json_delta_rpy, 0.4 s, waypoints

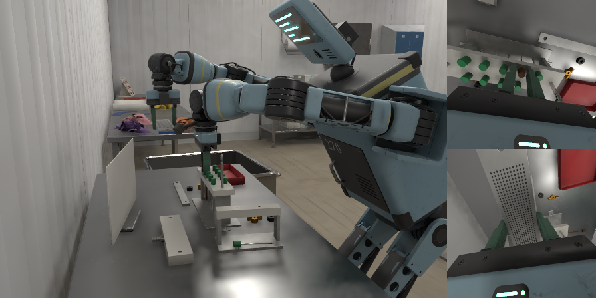R 644 -260 235, 0 -1 -100, -100 -1 0, 56. L 541 -47 128, 0 -1 -100, 1 -100 1, 21. Base. Camera 756 1099 449, -22 -95 -22, -97 23 -1

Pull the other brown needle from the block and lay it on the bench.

{"right": {"position": {"x": -0.3, "y": 0.2, "z": 1.4}, "rotation": {"roll": 0.1, "pitch": 0.2, "yaw": -0.1}, "grip": 0.42}, "left": {"position": {"x": -0.4, "y": 0.6, "z": 0.7}, "rotation": {"roll": -0.4, "pitch": 0.8, "yaw": 0.0}, "grip": 0.09}, "base": {"forward": -0.2, "left": 0.2, "turn_left": 0.0}}
